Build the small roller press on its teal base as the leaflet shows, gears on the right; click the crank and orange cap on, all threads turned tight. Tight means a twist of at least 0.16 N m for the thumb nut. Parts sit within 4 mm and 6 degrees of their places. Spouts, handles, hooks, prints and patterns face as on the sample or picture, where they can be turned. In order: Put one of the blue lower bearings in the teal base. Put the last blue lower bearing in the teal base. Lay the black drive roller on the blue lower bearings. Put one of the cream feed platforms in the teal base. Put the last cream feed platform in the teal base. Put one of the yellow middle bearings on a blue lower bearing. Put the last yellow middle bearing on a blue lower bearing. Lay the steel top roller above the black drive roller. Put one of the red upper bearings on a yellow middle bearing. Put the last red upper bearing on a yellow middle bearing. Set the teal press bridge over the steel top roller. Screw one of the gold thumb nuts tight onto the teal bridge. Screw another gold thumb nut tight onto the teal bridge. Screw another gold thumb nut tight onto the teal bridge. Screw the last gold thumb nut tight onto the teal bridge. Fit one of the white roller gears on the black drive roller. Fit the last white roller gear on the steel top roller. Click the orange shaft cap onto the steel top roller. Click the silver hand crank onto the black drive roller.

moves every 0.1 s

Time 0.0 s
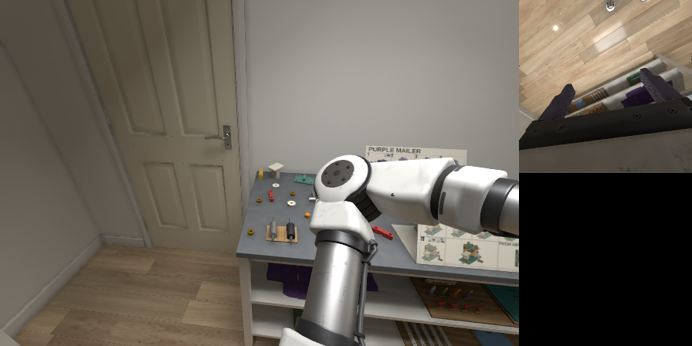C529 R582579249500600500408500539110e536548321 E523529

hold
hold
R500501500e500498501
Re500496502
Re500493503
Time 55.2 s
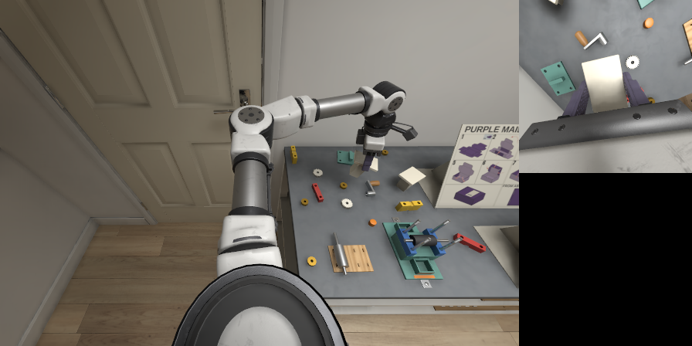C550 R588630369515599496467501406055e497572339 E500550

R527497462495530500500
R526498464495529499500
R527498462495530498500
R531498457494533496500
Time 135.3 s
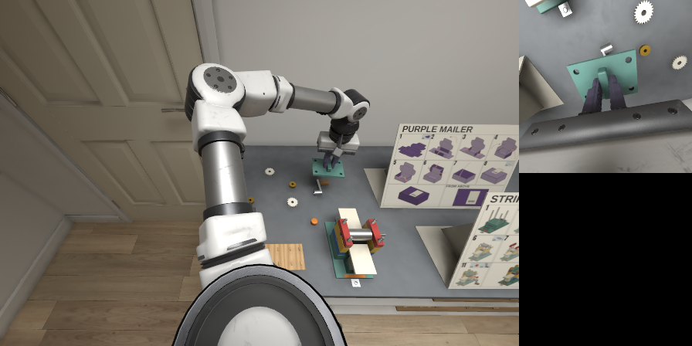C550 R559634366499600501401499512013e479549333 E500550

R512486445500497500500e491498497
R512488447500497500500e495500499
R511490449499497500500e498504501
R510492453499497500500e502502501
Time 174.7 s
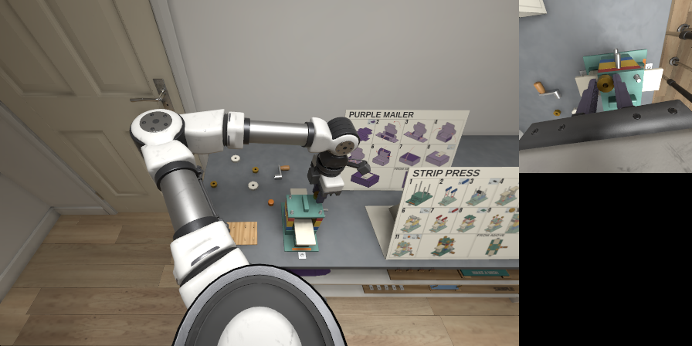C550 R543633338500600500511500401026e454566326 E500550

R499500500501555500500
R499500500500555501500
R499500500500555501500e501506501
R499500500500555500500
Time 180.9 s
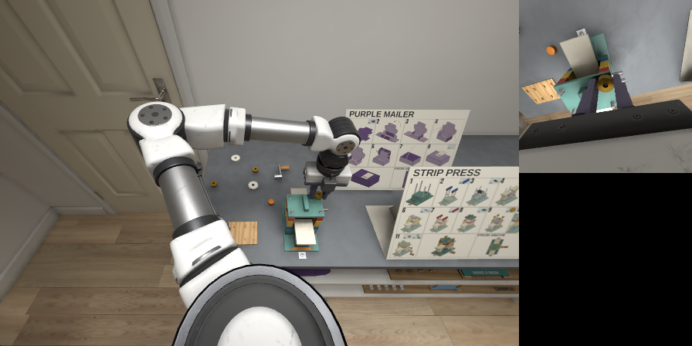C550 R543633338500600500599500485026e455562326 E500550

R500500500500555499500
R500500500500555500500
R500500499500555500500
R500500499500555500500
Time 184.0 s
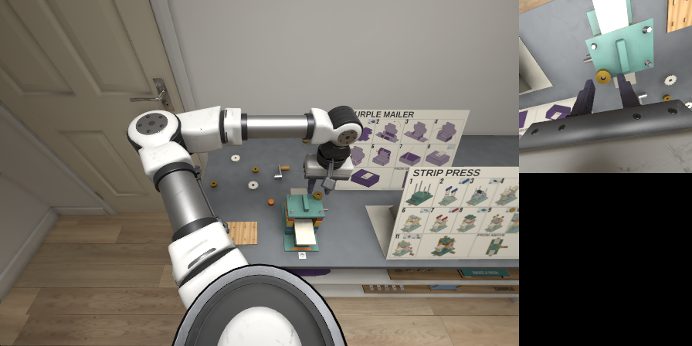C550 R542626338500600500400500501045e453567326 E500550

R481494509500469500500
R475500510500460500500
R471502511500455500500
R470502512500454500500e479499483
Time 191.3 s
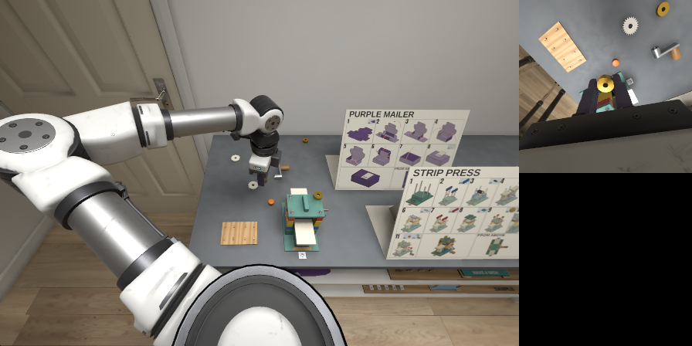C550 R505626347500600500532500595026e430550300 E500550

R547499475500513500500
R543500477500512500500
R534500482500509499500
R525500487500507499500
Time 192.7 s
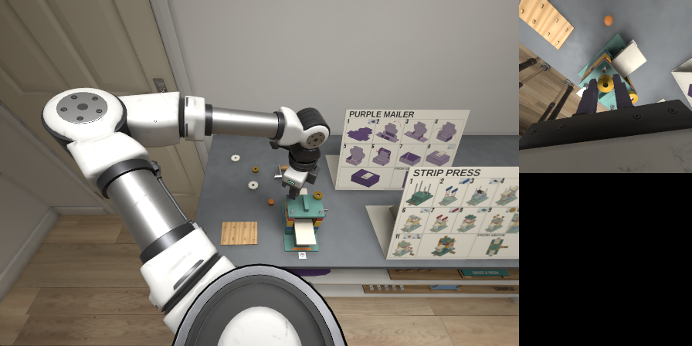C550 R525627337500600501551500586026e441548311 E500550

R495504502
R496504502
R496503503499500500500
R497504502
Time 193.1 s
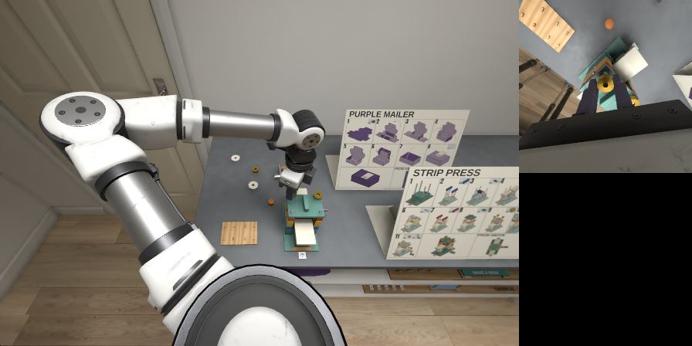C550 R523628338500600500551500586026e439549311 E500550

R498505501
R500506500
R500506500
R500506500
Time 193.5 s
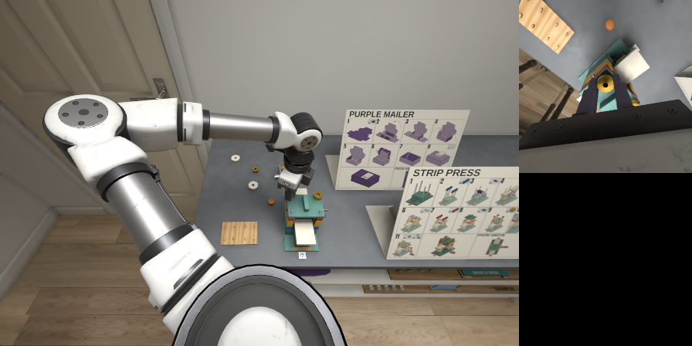C550 R523631338500600500551500586026e439551311 E500550

R500505500
R500505500
R500500500
hold
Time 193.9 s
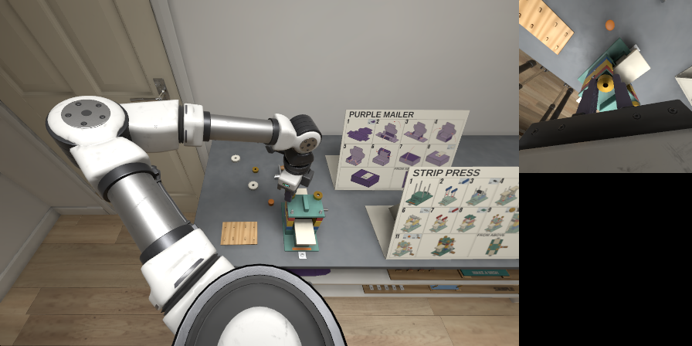C550 R523632338500600500551500586026e440551312 E500550

hold
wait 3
R500500500500500500504
hold
R500500500500508500500
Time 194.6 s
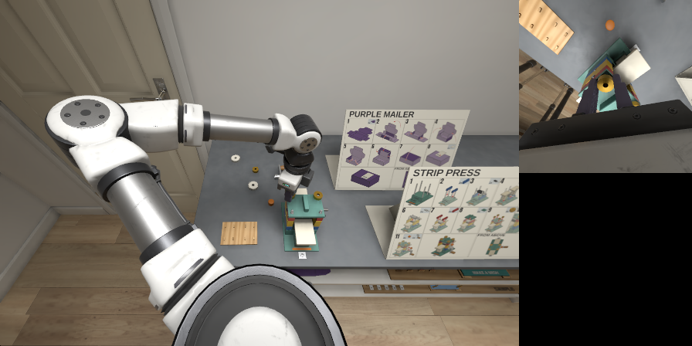C550 R523632338500600500551500586026e439551311 E500550

R500500500500528500500
R500500500500545500500
R500500500501552500500
R500500500501552499500
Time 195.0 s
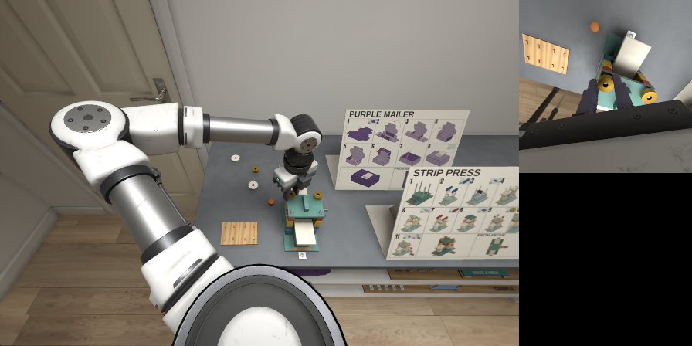C550 R523632338500600500588500547026e439554312 E500550

R500500500500552499500
R500500500500553499500
R500500499500553499500
R500500499500553499500
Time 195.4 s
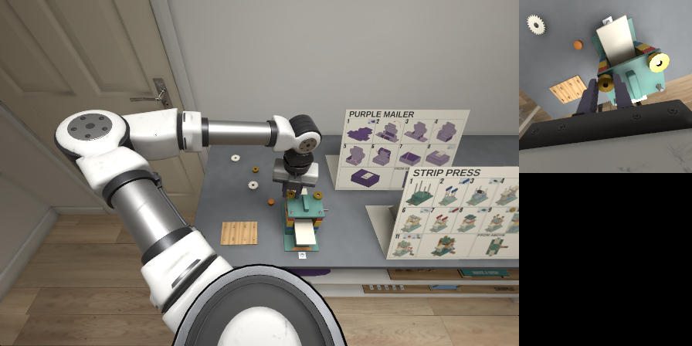C550 R523632338501600500598500481026e438558312 E500550

R500500499500553500500
R500500499500553500500
R500500499500553499500
R499500500500552499500
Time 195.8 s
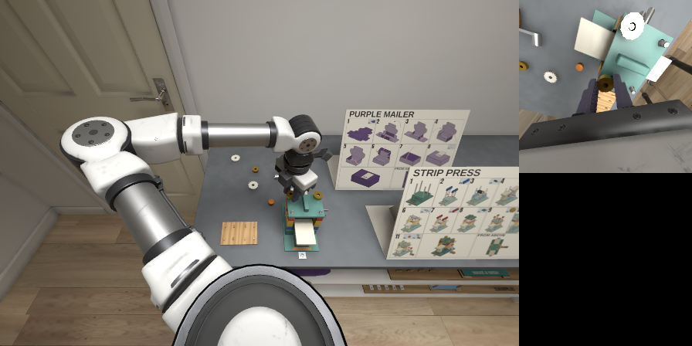C550 R523632338501600500549499413026e437561312 E500550

R499500500500552500500
R499500500500553500500
R499500500500553500500e499509501
R499500500500553500500
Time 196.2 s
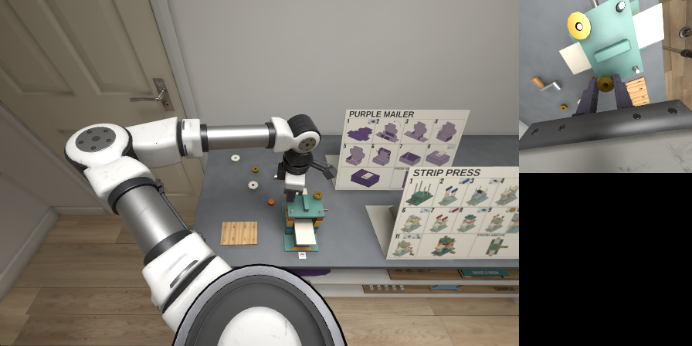C550 R523632338501600499484499401026e436564312 E500550

R499500500500553500500
R499500500500553500500
R499500500500552500500
R499500500501552499500
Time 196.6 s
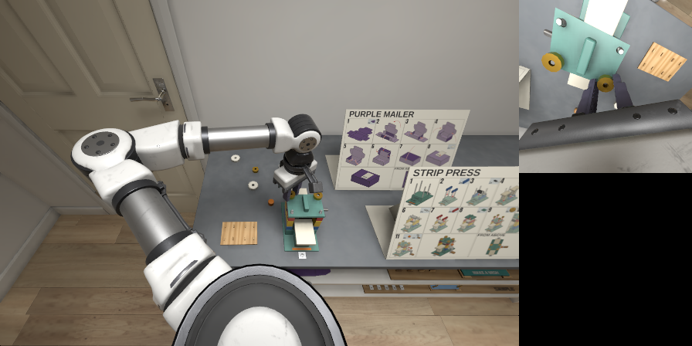C550 R523632338500600499415499448026e436567313 E500550

R499500500501553499500
R499500500500553500500
R499500500500553500500
R500500500500553500500
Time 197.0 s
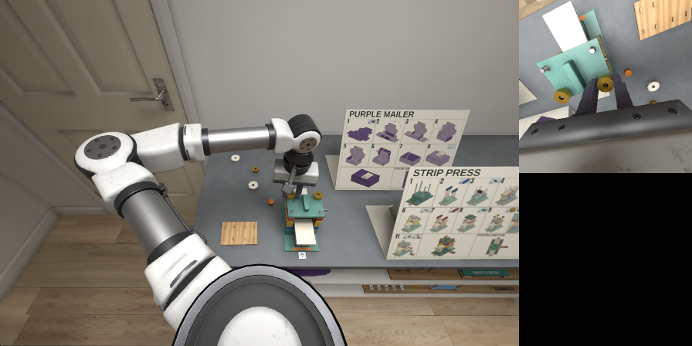C550 R523632338500600499403501522026e436569313 E500550

R500500500500553500500
R500501500500545500510
R500500500500525500509
hold
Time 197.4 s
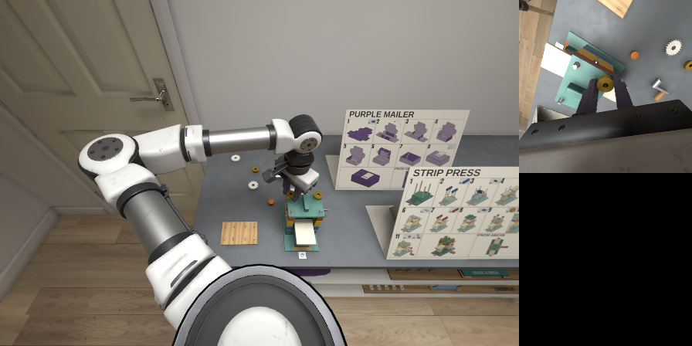C550 R523632338499600499431500573026e437570314 E500550

hold
hold
hold
R500500500500492500500
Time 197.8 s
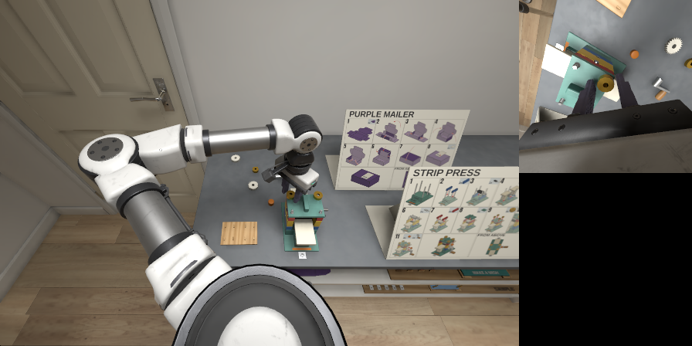C550 R523632338500600499433500574035e437570314 E500550

R500500500500471500500e498502499
R499500500500453500500
R500500500500446501500
R500500500500445501500
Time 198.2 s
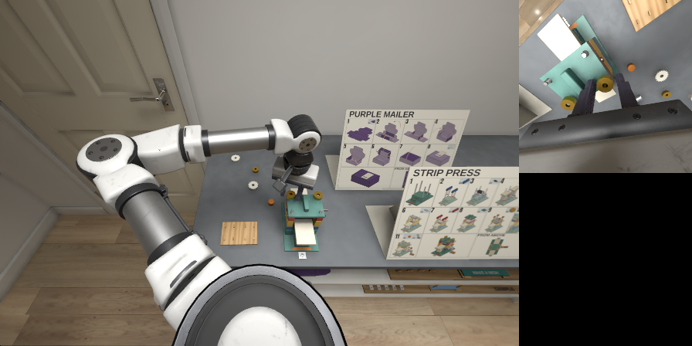C550 R523632338500600499406500535035e436570313 E500550

R500500500500445500500
R500500500500445500500
R500500500500445500500
R500500500500445500500
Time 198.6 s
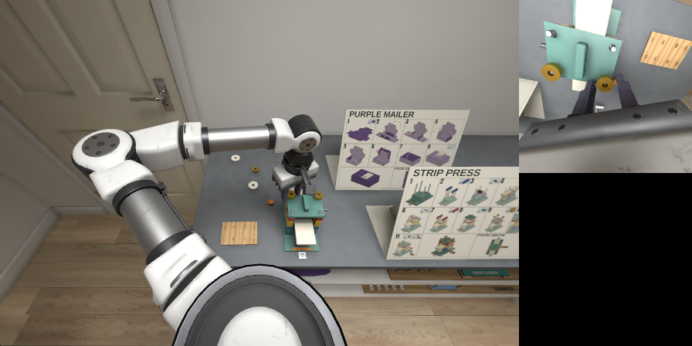C550 R523632338500600499414500448035e436567313 E500550

R500500500500445500500e500497499
R500500500499445500500
R501500500499445500500
R500500500500445501500
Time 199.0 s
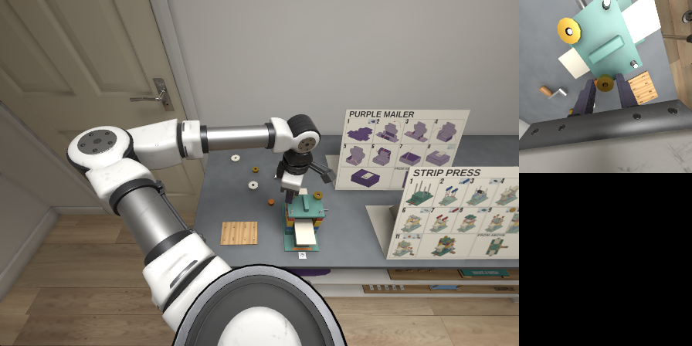C550 R523632338501600499478499402035e436565312 E500550

R500500500500445501500
R500500500500445500500
R500500500500445500500e500496499
R500500500500445500500
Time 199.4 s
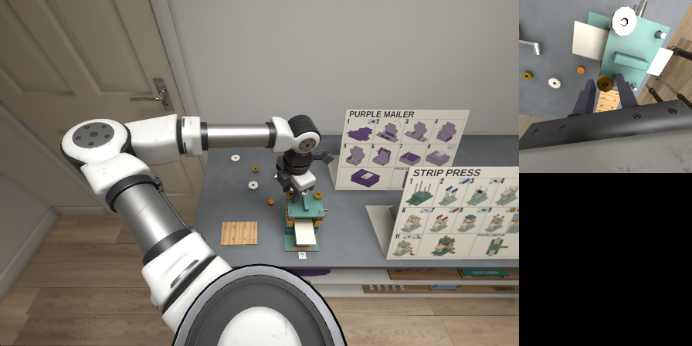C550 R523632338501600500555499417035e437561312 E500550

R500500500500445500500
R500500500500445501500
R500500500500445501500
R500500501500445500500
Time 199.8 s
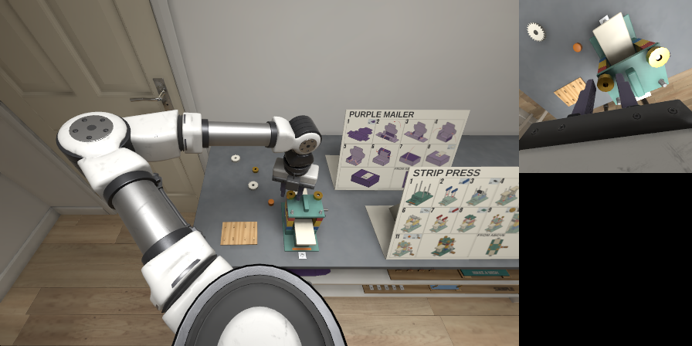C550 R523632338500600500598500482035e438558312 E500550

R500500500500445500500
R500500500500445500500e501493499
R500500500499445500500
R499500500499445500500
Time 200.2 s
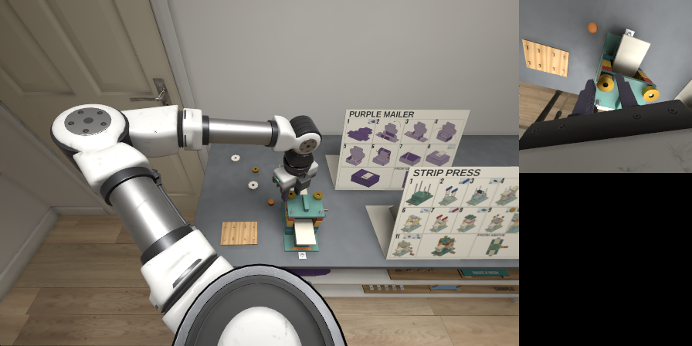C550 R523632338500600500581500558035e438554312 E500550

R500500500500445501500
R500500500500453501500
R500500500500474500500
R500500500
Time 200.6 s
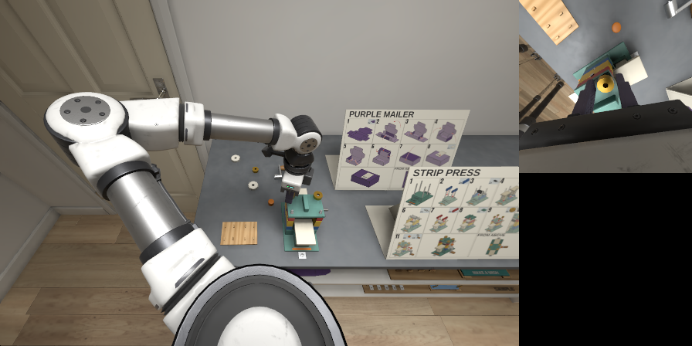C550 R523632338500600500531500595035e440550311 E500550

R500500500500499500500
hold
hold
R500500500500500500486
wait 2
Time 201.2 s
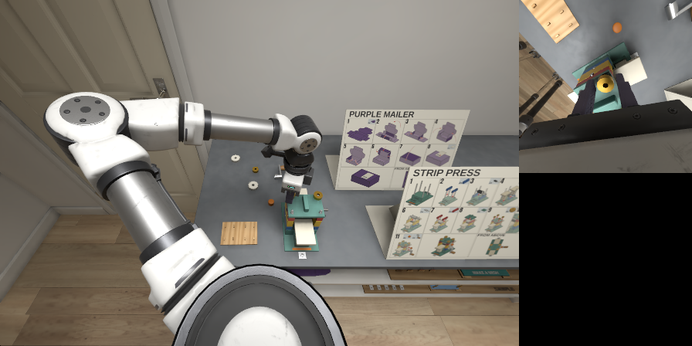C550 R523632338500600500530500595035e440550311 E500550

hold
hold
hold
R500500500500509500500
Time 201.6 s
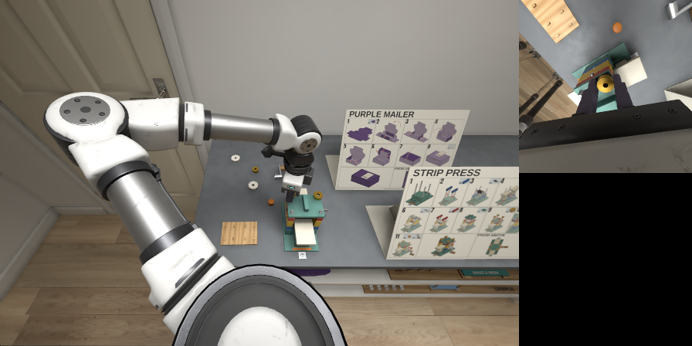C550 R523632338500600500530500595026e440550311 E500550

R500500500500529500494
R500500500500547500500
R500500500500554500500e496514502
R500500500500555500500
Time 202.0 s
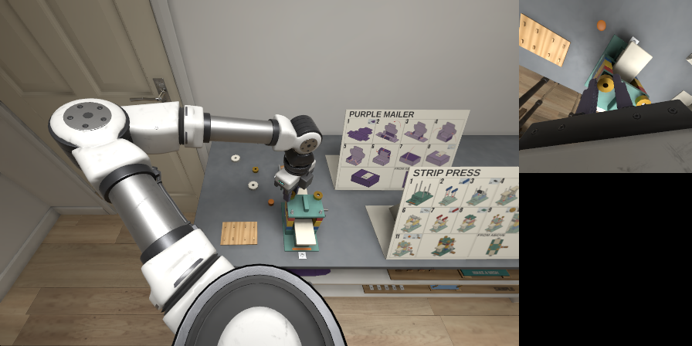C550 R523632338500600500577500563026e439553312 E500550

R500500500500555500500
R500500500500555500500
R500500500500555500500
R500500499500555500500
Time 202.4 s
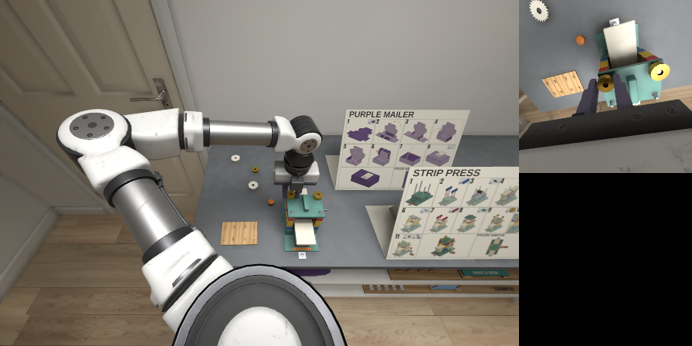C550 R523632338500600500599500488026e438557312 E500550

R500500499499555500500
R499500499499555500500
R499500500500555499500
R499500500500555499500
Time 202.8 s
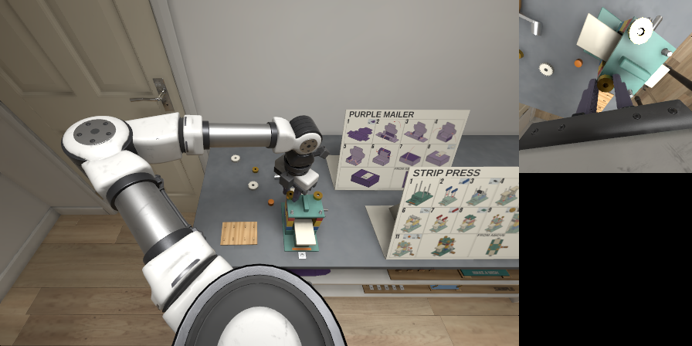C550 R523632338500600500560500420026e437561312 E500550

R499500500500555500500
R499500500500556500500
R499500500500556500500e500510501
R499500500500555500500
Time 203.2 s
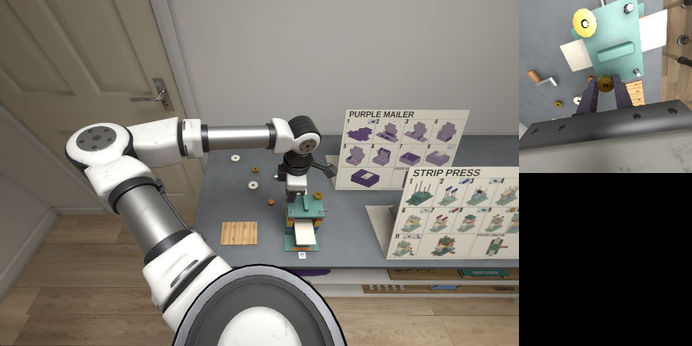C550 R523632338501600500484500401026e436564313 E500550

R499500500500555500500
R499500500500555500500
R499500500500555500500
R499500500500555500500
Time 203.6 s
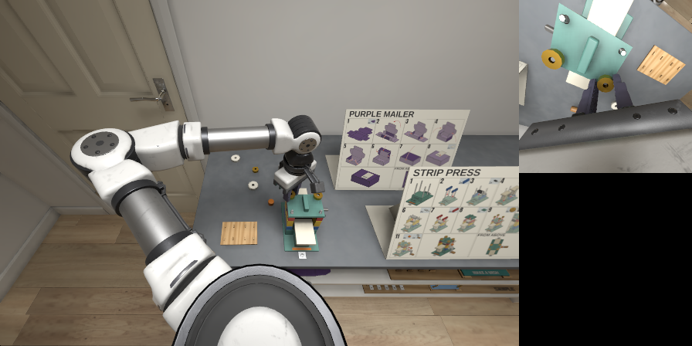C550 R523632338501600499424500435026e436567313 E500550

R499500500500555500500
R499500500500555500500
R499500500500555500500
R500500500500555500500
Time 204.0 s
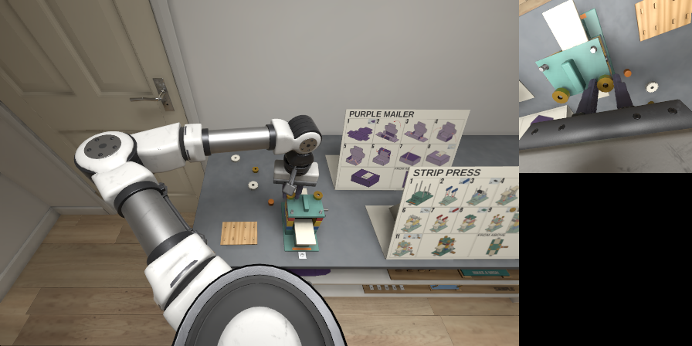C550 R523632338500600499402500520026e436569313 E500550

R500500500500555500500
R500500500500547499510
R500500500500527499509
hold
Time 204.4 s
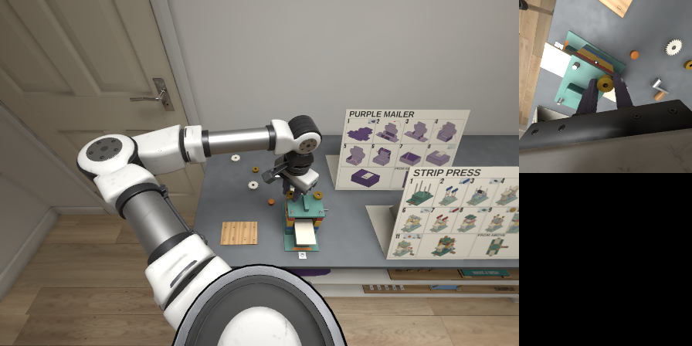C550 R523632338500600500433500574030e436570313 E500550

hold
R500500500500491500500
R500500500500471501500
R500500500500453501500e499497500
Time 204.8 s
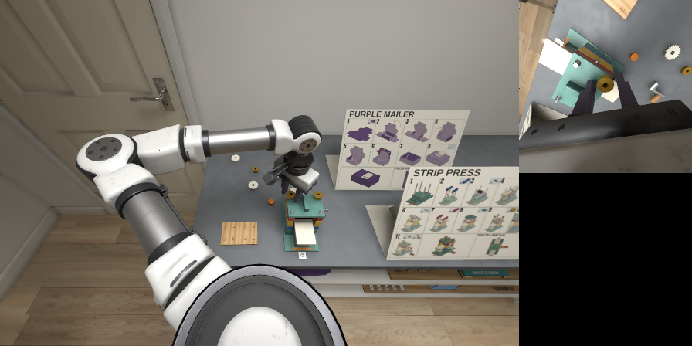C550 R523632338500600500421500561035e436569313 E500550

R500500500500446500500
R500500500500445500500
R500500500500445500500
R500500500500445500500
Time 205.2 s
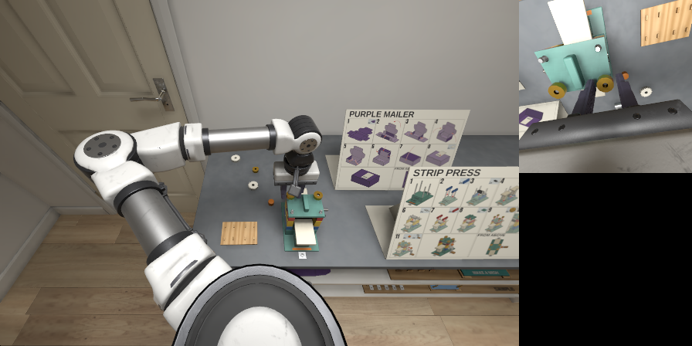C550 R523632338500600500400500496035e437568313 E500550

R500500500500445500500e499498499
R500500500500445500500
R500500500500445500500
R500500500500445500500
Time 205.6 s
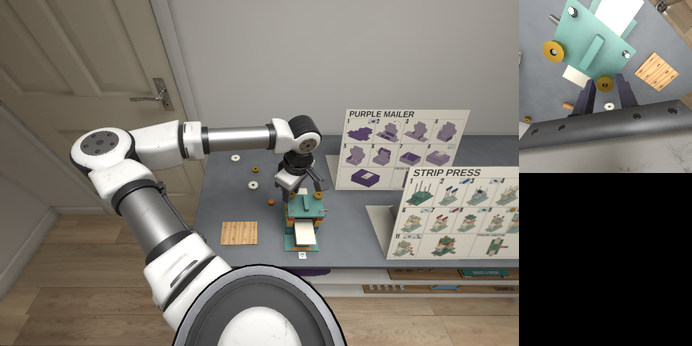C550 R523632338500600500441500419035e436566313 E500550

R500500500500445500500
R500500500500445501500
R500500500500445500500e502495500
R500500500500445500500
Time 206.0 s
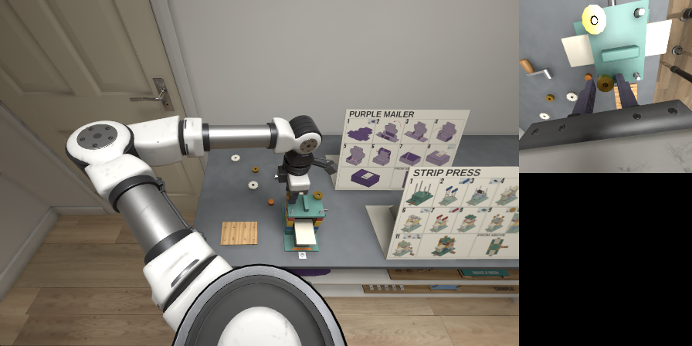C550 R523632338500600500508500400035e437563313 E500550

R500500500500445500500
R500500500500445500500
R500500500500445500500
R500500500500445500500e500495499
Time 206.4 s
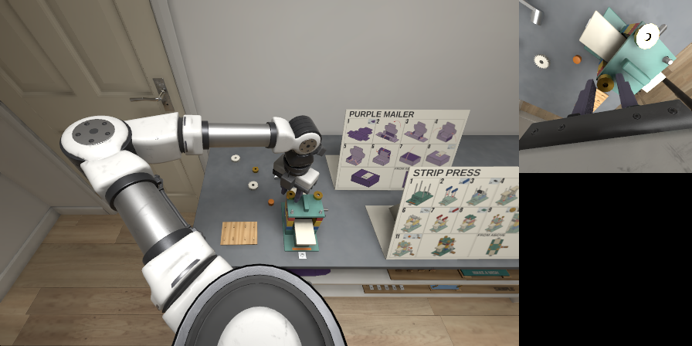C550 R523632338500600500583500444035e437560312 E500550

R500500500500445500500
R500500500500445500500
R500500500500445501500
R500500500500445501500
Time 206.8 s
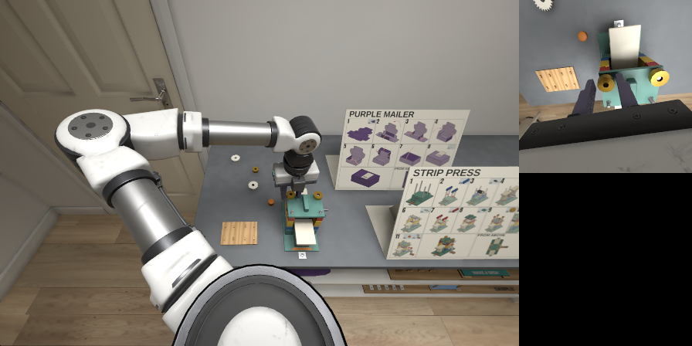C550 R523632338500600500598500521035e438556312 E500550

R500500500500444500500
R500500500500444500500e501493499
R500500500500445500500
R500500500500454500500
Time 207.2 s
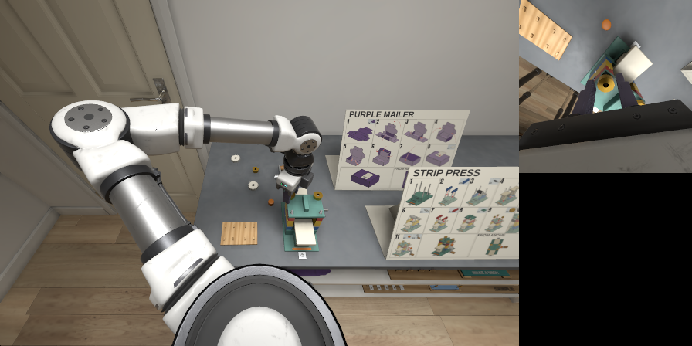C550 R523633338500600500552500586035e439553312 E500550

R500500500500474500500
hold
hold
R500500500500500500486
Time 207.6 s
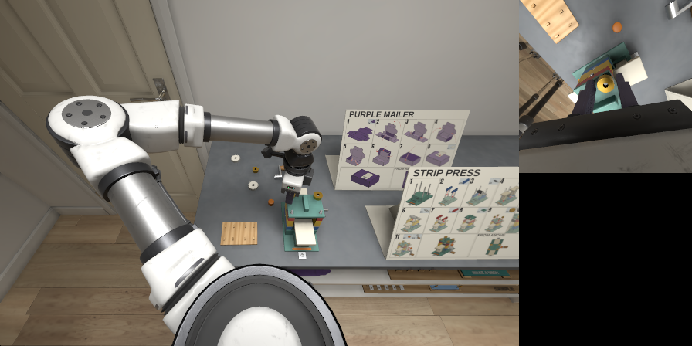C550 R523633338500600500531500595035e440551312 E500550

hold
hold
hold
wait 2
R500500500500502500494
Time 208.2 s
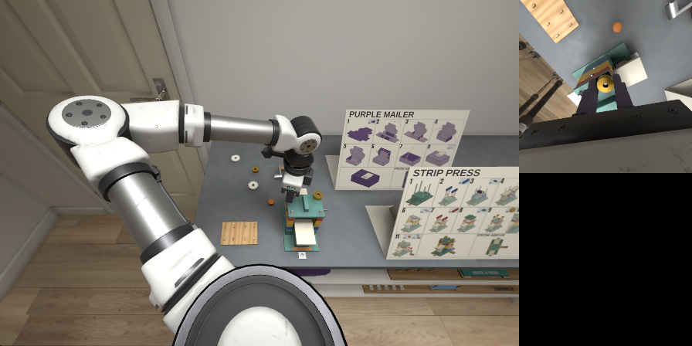C550 R523633338500600500531500595026e440551312 E500550

R500500500500518500500
R500500500500540500500
R500500500500552500500
R500500500500555500500
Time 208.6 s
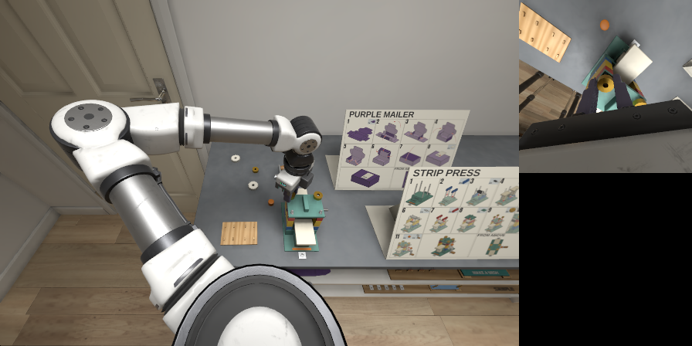C550 R523633338500600500571500570026e439553312 E500550

R500500500500555500500
R500500500500555500500
R500500500500555500500e496513501
R500500500500555500500
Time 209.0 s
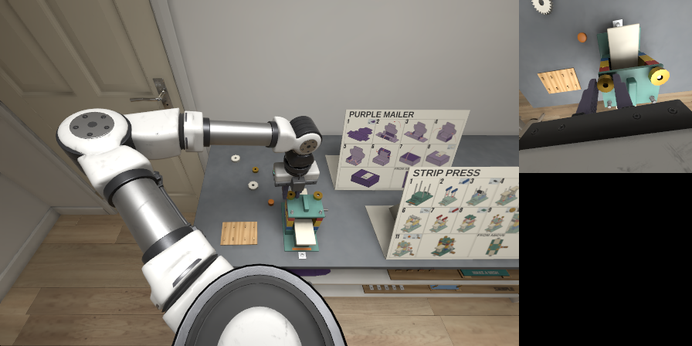C550 R523633338500600500600500508026e438558312 E500550

R500500500500555500500
R500500500500555500500
R499500500499555500500
R499500500499555500500
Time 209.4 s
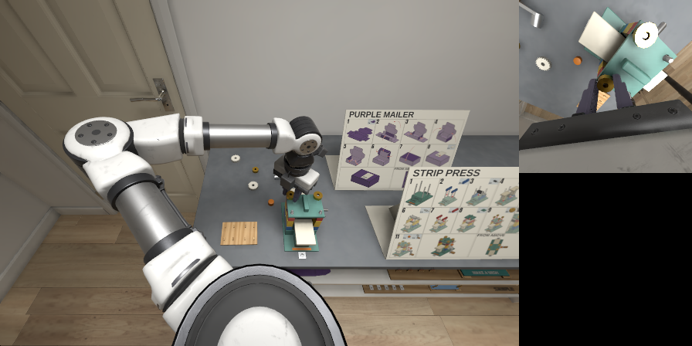C550 R523633338500600500568500426026e437561313 E500550

R499500500500555499500
R499500500500555499500
R499500500500556500500
R499500500500556500500
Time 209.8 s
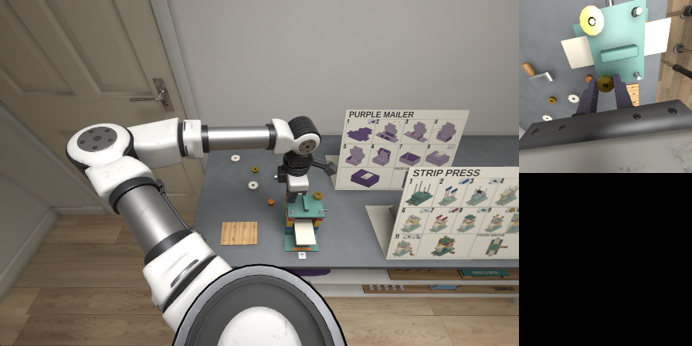C550 R523633338501600500494500400026e436564313 E500550

R499500500500555500500
R499500500500555500500
R499500500500555500500e500508501
R499500500500555500500
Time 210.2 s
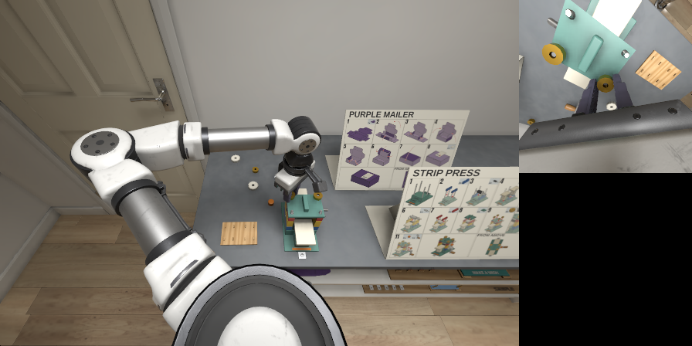C550 R523633338500600499424500436026e436567313 E500550

R499500500500555500500
R499500500500555500500
R499500500500555500500
R499500500500555500500
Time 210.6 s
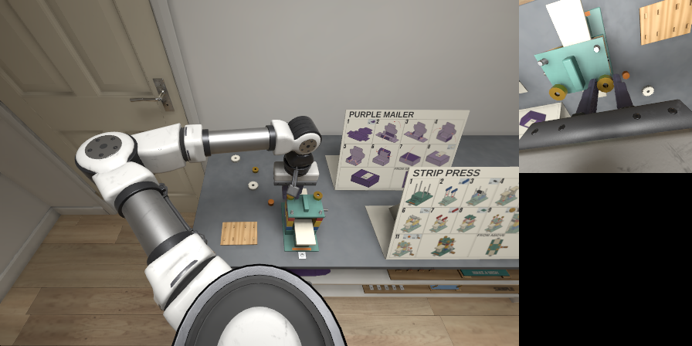C550 R523633338500600499400500500026e436569313 E500550

R500500500500555500500
R500500500500554499510
R500500500500538499509
R500500500500516500500
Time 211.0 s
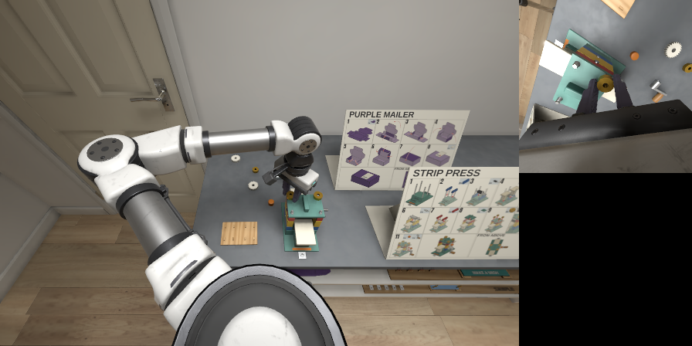C550 R523633338500600500431500573028e436570313 E500550

hold
R500500500500498500500
R500500500500482500500
R500500500500461500500e498501499
